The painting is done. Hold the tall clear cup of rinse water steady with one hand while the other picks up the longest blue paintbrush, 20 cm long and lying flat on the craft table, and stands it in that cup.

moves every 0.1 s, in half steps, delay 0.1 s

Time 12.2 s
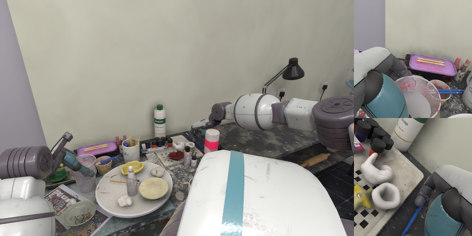C524 R532634483502600502435500576038t522518643i522599645m508555593e608551371 L414611399543577547574500433072t522492654i530399655m506400655e431646270

R510502503e508512501
R510502503e508512501
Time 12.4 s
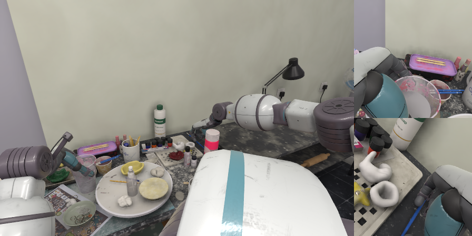C524 R533634483502600502435500576038t522518643i522599645m508555593e609552371 L414611399543577547574500433072t522492653i530399655m506400655e432646270

R512502503e508512503
R508502503i499499499e506512501
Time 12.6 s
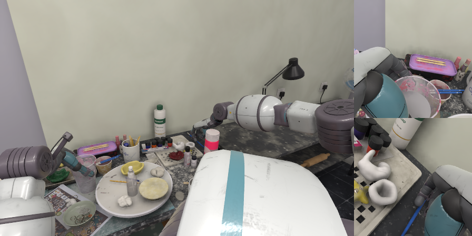C524 R534634484502600502435500576038t522518643i522599645m508555593e610554371 L414611399543577547574500433072t522492653i530399655m506400655e432646270

R506502503e502510502
Re500504500
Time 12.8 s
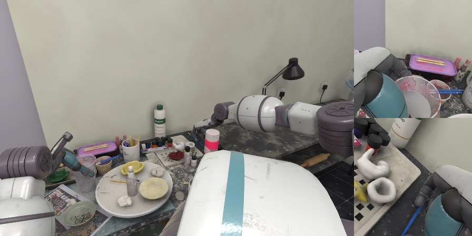C524 R535634484502600502435500576038t522518643i522598645m508555593e611555371 L414611399543577547574500433072t522492653i530399655m506400655e431646270

hold
Ri500501500
